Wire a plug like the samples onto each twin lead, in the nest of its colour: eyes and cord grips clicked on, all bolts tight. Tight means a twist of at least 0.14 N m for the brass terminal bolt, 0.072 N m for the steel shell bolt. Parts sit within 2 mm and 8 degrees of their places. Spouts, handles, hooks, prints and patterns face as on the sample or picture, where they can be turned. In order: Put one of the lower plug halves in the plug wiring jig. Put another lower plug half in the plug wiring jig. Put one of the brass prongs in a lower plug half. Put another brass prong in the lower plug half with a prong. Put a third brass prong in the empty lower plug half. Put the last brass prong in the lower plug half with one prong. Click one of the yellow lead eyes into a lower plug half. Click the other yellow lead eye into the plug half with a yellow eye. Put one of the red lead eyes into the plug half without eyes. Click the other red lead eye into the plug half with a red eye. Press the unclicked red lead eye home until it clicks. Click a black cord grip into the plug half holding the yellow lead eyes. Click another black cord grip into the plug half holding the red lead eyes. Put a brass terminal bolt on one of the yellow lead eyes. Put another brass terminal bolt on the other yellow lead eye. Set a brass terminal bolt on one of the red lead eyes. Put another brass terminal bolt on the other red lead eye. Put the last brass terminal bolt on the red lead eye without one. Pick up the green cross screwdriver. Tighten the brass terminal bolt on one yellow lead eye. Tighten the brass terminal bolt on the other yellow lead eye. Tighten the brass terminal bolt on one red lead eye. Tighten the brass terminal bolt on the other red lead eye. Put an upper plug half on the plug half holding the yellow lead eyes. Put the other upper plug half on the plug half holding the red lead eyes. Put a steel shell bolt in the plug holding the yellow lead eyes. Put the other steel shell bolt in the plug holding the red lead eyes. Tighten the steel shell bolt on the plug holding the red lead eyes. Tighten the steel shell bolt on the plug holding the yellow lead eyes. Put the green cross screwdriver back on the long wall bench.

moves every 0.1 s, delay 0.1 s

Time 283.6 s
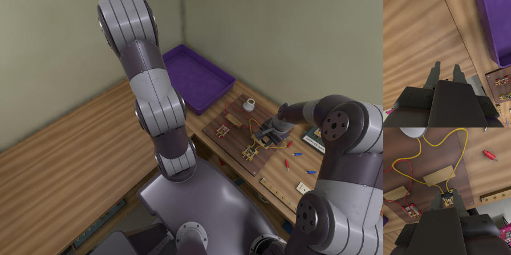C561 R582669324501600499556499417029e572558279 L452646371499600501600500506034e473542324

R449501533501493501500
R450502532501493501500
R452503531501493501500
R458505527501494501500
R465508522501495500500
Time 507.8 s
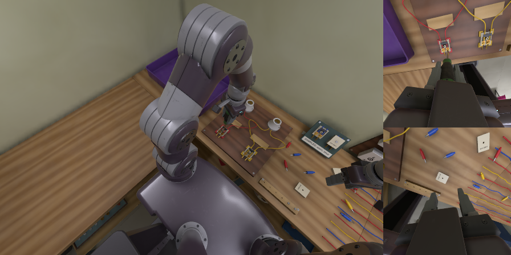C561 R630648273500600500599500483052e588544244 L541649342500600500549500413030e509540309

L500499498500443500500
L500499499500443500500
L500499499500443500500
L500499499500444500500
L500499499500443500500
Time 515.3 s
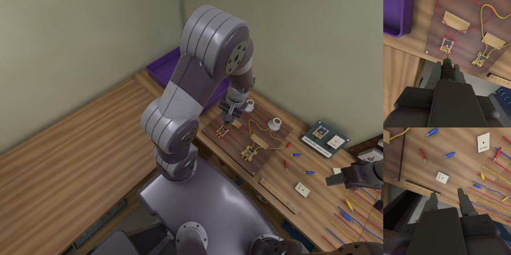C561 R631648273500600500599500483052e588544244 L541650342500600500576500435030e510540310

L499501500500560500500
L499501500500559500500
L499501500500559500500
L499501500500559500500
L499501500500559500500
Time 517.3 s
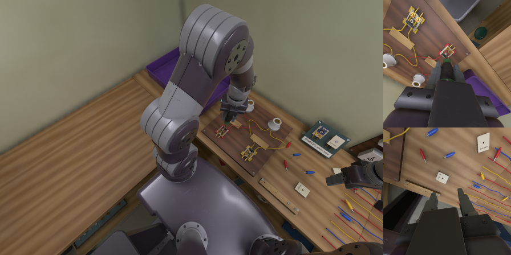C561 R630648273500600500599500483052e588544244 L542649342500600500401500510030e510540309

L498499500500443500500
L499499500500443500500
L499499499500443501500
L498499498500443501500
L498499498500443500500
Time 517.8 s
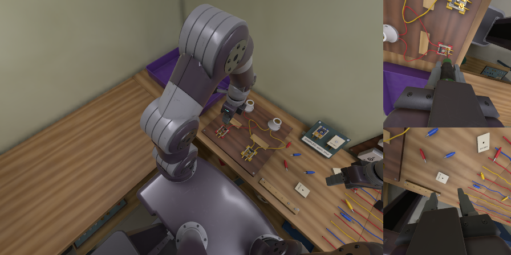C561 R630648273500600500599500483052e588544244 L541649342500600500445500416030e510540309

L499499498500443500500
L499499499500443500500
L500499499500443500500
L500499498500443500500
L500499498500443500500
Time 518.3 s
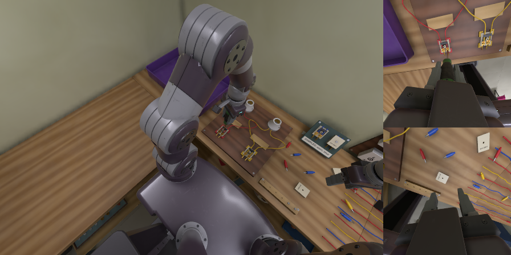C561 R630648273500600500599500483052e588544244 L541649341500600500549500413030e509540309

L500499499500443500500
L500500499500443500500
L500500499500443500500
L500499499500443500500
L500499499501442500500
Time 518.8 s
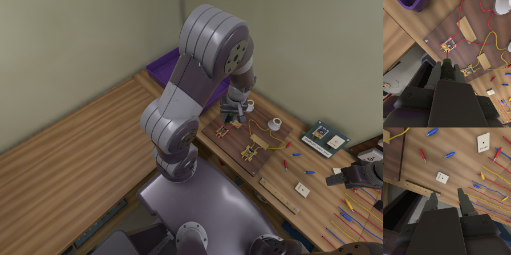C561 R630648273500600500599500483052e588544244 L542649341500600500600500503030e510540309

L500499499501443500500
L500499500500443499500
L500499500500442499500
L500499500500447500500
L500502500500468500500
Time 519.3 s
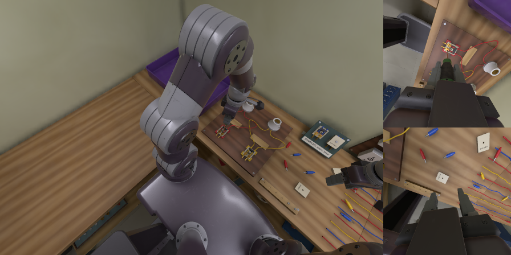C561 R630648273500600500599500483052e588544244 L542649341501600500543499590030e510540309

L499505499500493500500
L499504499500522500500
L499502499500546500500
L498501499500557500500
L498501499500559499500
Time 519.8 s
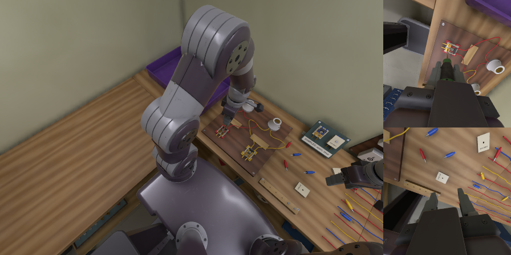C561 R631648273500600500599500483052e588544244 L542650341500600500566500575030e511540310

L498501499500559500500
L498501499500559500500
L498501500500559500500
L498501500500559500500
L498501500500559500500
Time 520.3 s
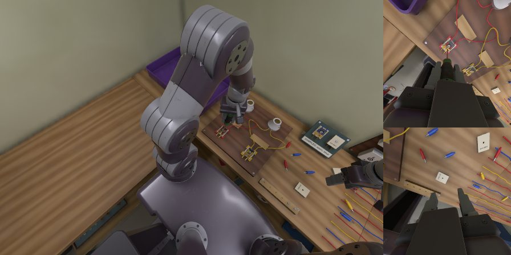C561 R631648273500600500599500483052e588544244 L542650341500600500596500473030e510540310

L498501500500559500500
L499501500500559500500
L499501500500558500500
L499501500500558500500
L499501500500559500500
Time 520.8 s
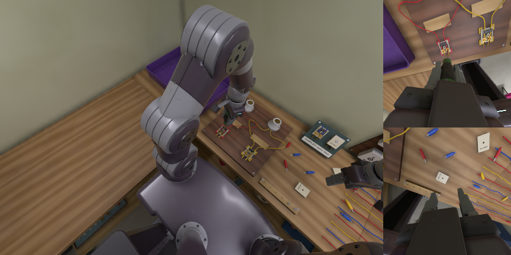C561 R631648273500600500599500483052e588544244 L541650342500600500519500402030e510541310

L499501500500559500500
L499501500500560500500
L499501500500559500500
L499501500500559500500
L500501500500559500500
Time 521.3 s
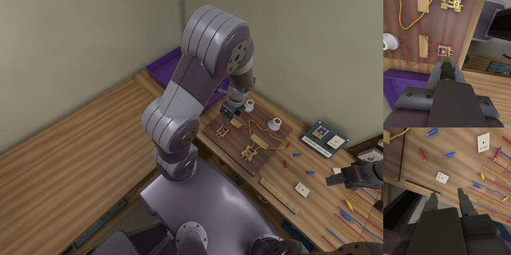C561 R631648273500600500599500483052e588544244 L542650342500600500420500440030e510541310

L500501499500559500500
L500501499501560500500
L499501499501555499500
L499501499500535499500
hold
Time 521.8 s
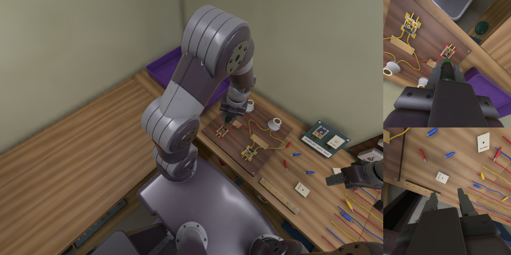C561 R631648273500600500599500483052e588544244 L542650342501600501408500538030e511541310

hold
hold
L499498500500496500500
L499495500500489500500
L498495500500471500500
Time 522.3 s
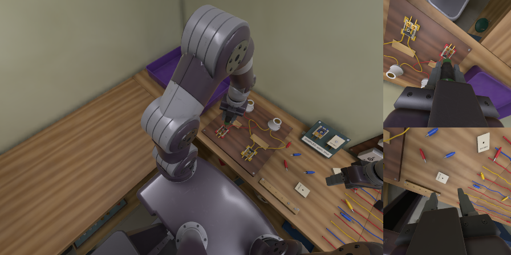C561 R631648273500600500599500483052e588544244 L542650342500600500407500538030e510541310

L498497499500452500500
L498498499500444500500
L498498499500443501500
L499499499500444501500
L499499499500443500500
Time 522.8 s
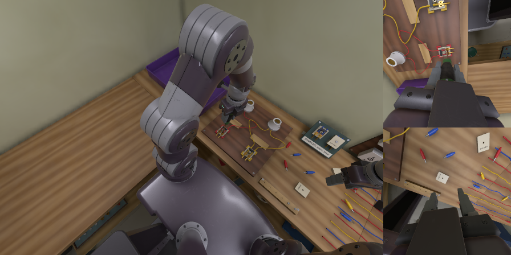C561 R630648273500600500599500483052e588544244 L542649342500600500415500448030e510540309

L498499499500443500500
L498499499500442500500
L499499498500442500500
L499499498500444500500
L500499498500443500500
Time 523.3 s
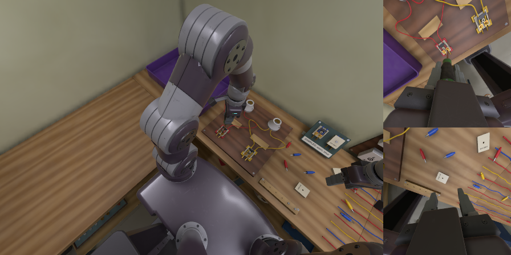C561 R630648273500600500599500483052e588544244 L541649342500600500508500400030e509540309

L500500499500443500500
L500500499500443500500
L500499499500443500500
L500499498500443500500
L500499498500443500500
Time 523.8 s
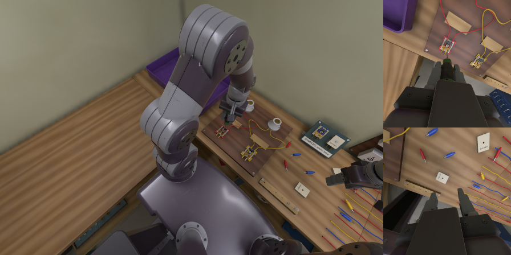C561 R630648273500600500599500483052e588544244 L542649341500600500592500461030e510540309

L500499499500442500500
L500499500500442499500
L500499500500443499500
L500499500500443500500
L500499500500443500500
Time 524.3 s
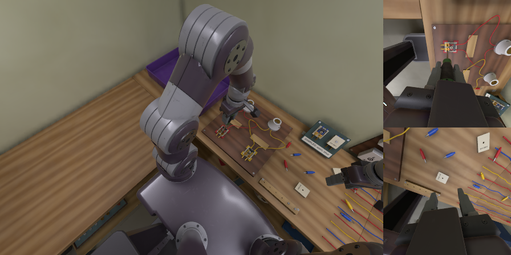C561 R630648273500600500599500483052e588544244 L542649341501600500577499564030e510540309

L500499500500447500500
L499502499500468500500
L499505499501493500500
L499504499501523500500
L499502499500546500500
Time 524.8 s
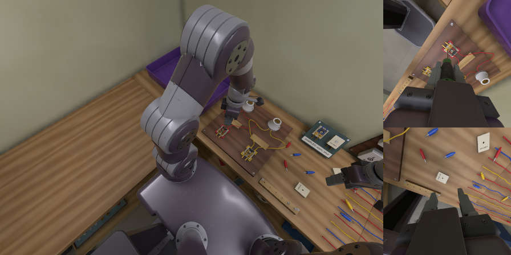C561 R631648273500600500599500483052e588544244 L542650341501600501532499595030e510540309

L499501499500556500500
L498501499500559500500
L498501500500559500500
L498501500500560500500
L498501500500559500500
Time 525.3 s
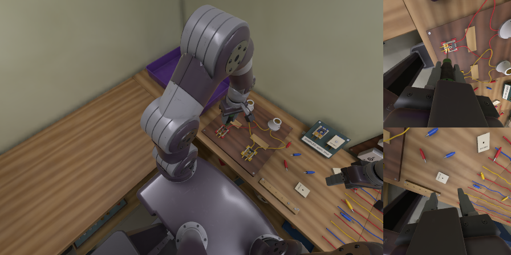C561 R631648273500600500599500483052e588544244 L542650341501600500598499518030e510540310

L498501500500559500500
L498501500500559500500
L499501500500559500500
L499501500500559500500
L499501500500559500500
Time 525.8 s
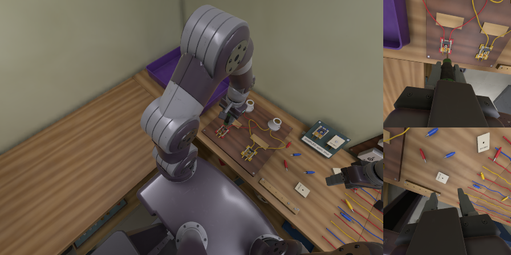C561 R631648273500600500599500483052e588544244 L541650342500600500559500419030e510540310

L499501500500559500500
L499501500500559500500
L499501500500559500500
L499501500500559500500
L499501500500559500500
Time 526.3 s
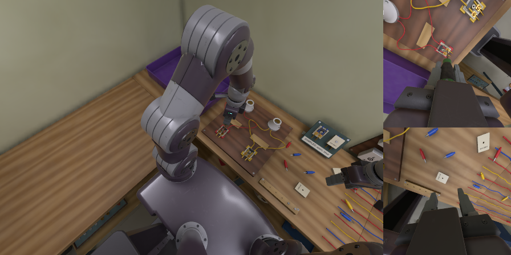C561 R631648273500600500599500483052e588544244 L542650342500600500453500412030e510541310

L500501500500558500500
L500501499500559500500
L500501499501559499500
L499501499500559499500
L500501499500555500500
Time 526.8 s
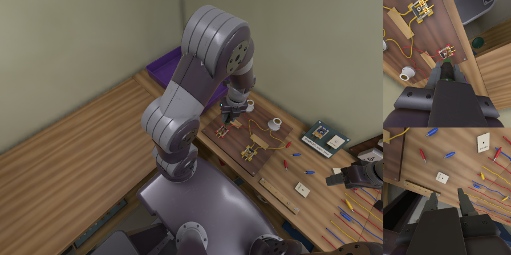C561 R631648273500600500599500483052e588544244 L542651342500600501400500502030e511541310

L500501499500534500500
L499501500500512500500
hold
hold
L499498499501496500500
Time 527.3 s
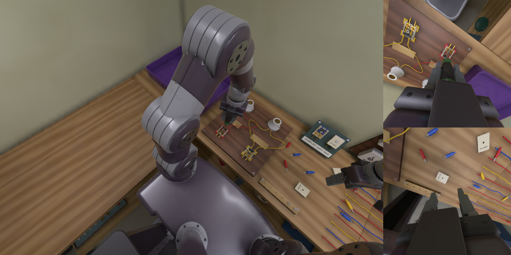C561 R631648273500600500599500483052e588544244 L542651342500600500409500542030e511541310

L499495499501489500500
L498495500500472500500
L498496500500455500500
L498498500500448500500
L498499499500447500500
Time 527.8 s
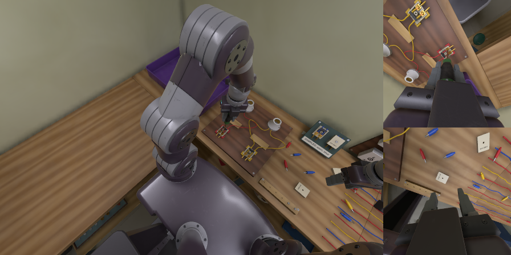C561 R630648273500600500599500483052e588544244 L542649342500600501400500492030e510540309

L499499499500447500500
L499499499500448500500
L498499499500448500500
L498499499500447500500
L499499498500447500500
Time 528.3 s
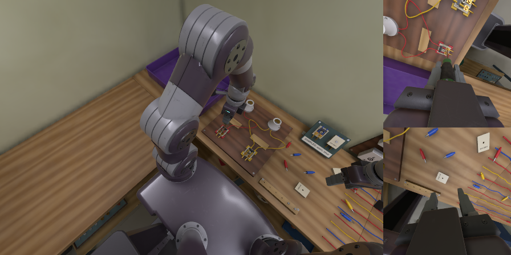C561 R630648273500600500599500483052e588544244 L541649342500600501454501411030e510540309

L499499498500447500500
L499499498500447500500
L499500499500447500500
L500500499500447500500
L500499498500447500500
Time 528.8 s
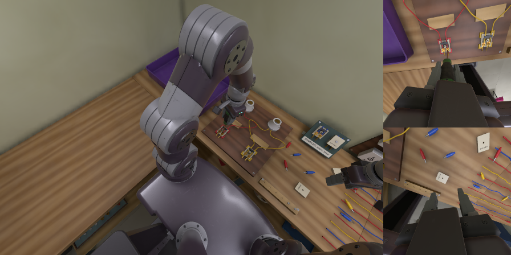C561 R630648273500600500599500483052e588544244 L541649342500600500551500414030e510540309

L500499498500447499500
L500499499500450499500
L499502499500470500500
L499505499500494500500
L499504500500520500500
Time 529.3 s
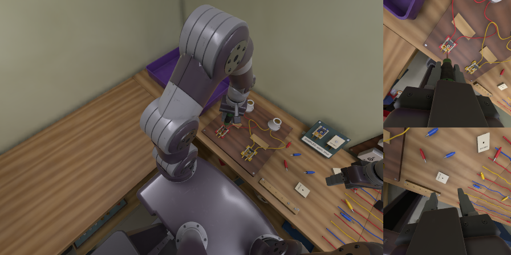C561 R631648273500600500599500483052e588544244 L541650341500600500597500474030e510540309

L499502500500541500500
L499501500500551500500
L499501500500553500500
L499501500500553499500
L499501500500553499500
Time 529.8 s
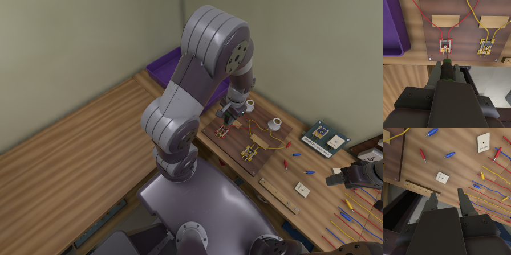C561 R631648273500600500599500483052e588544244 L541651342500600500548500412030e510541310

L499501500500552500500
L499501500500549500500
L499501500500531500500
L499501500500511500500
hold
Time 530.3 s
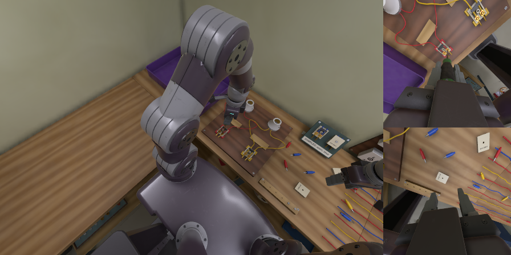C561 R631648273500600500599500483052e588544244 L541651342500600500474500403030e510541310

hold
L499501499501511500500
L499501500501518500500
L499501500500513500500
L499501500500506500500
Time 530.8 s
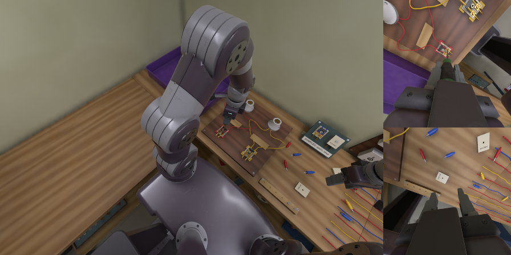C561 R631648273500600500599500483052e588544244 L541651342500600500460500408030e510541310

hold
hold
L499501499501510500500
L499501500501518500500
L499501500500514500500
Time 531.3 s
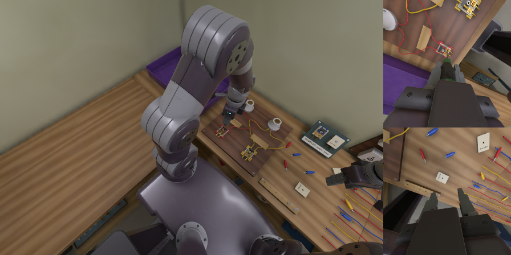C561 R631648273500600500599500483052e588544244 L541651342500600500450500413030e510541310

hold
hold
L499501499501512500500
L499501499501520500500
L499501500501516500500
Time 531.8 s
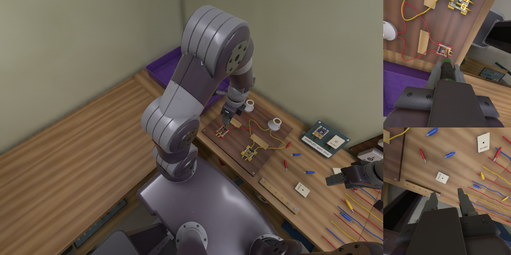C561 R631648273500600500599500483052e588544244 L542651342500600500438500422030e511541310

hold
hold
L499500500500491500500
L499500499500480500500
L499500499501486500500
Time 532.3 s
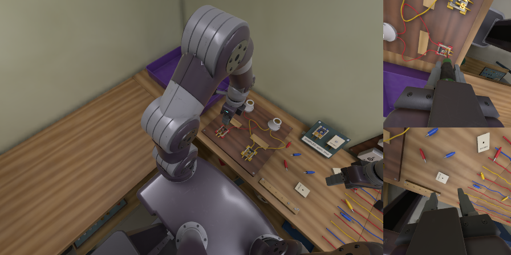C561 R631648273500600500599500483052e588544244 L541651342500600500442500419031e510541310

hold
L499500500500499500500
hold
Le502496501
L499499499
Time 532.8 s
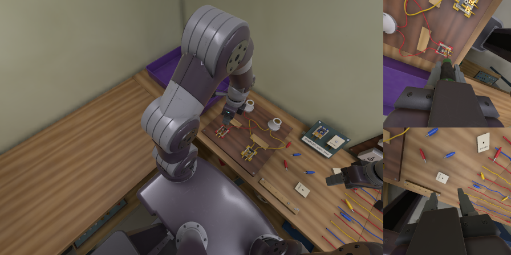C561 R631648273500600500599500483052e588544244 L541651342500600500449500414031e511541310

L499498499
L499496499
L499495500
L499494500
L499493499
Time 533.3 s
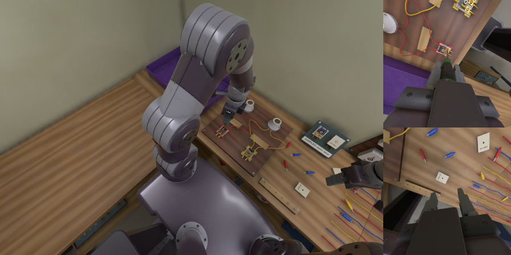C561 R630648273500600500599500483052e588544244 L541649342500600500449500414031e510540310

L499494499
L499496500
hold
hold
L500499499
hold
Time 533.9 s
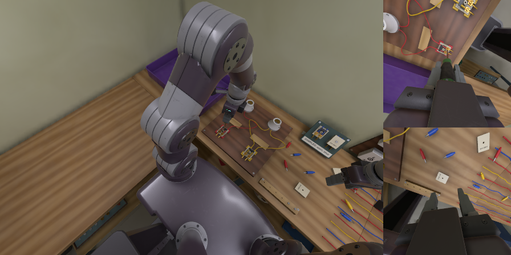C561 R630648273500600500599500483052e588544244 L541647342500600500449500414031e509539309

L499498499500499500500
L499495499500496500500
L499492499501492500500
L499492500501483500500
L498494500500473500500
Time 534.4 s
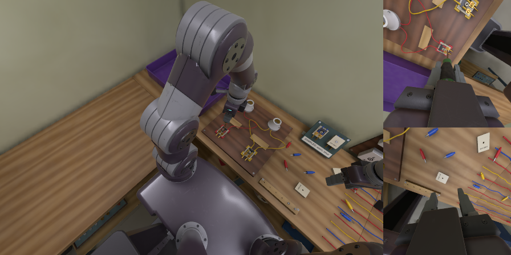C561 R630648273500600500599500483052e588544244 L541646342500600501455500411031e508538307

L498497501500467500500
L498499501500464500500
L498499500500464500500
L498499500500463500500
L498499500500463500500
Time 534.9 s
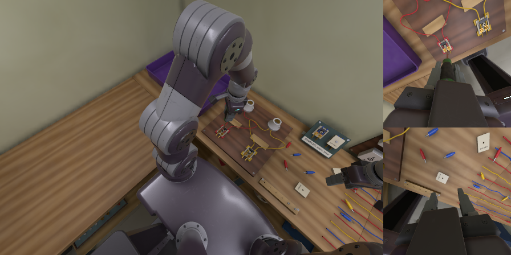C561 R630648273500600500599500483052e588544244 L541644342500600500515500401031e507538307

L499499500500463500500
L499499500500463500500
L498499500500462500500
L498499500501463500500
L498499500501463500500
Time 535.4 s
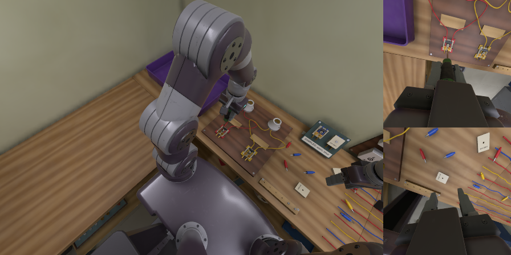C561 R630648273500600500599500483052e588544244 L540644343500600500576500435031e507538307

L498499500500463499500
L498499500500462499500
L498499501500462500500
L498499501500463500500
L499499500500463500500
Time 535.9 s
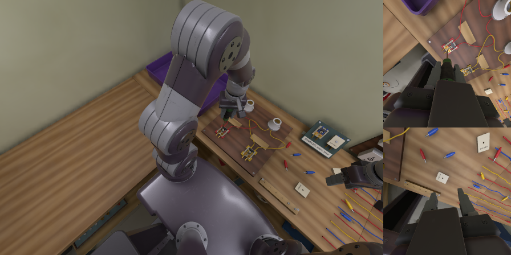C561 R631648273500600500599500483052e588544244 L540644343500600500600500502031e507538307

L499499499500463500500
L498499500500463500500
L498499500500464500500
L498499500500467500500
L499500500500471500500
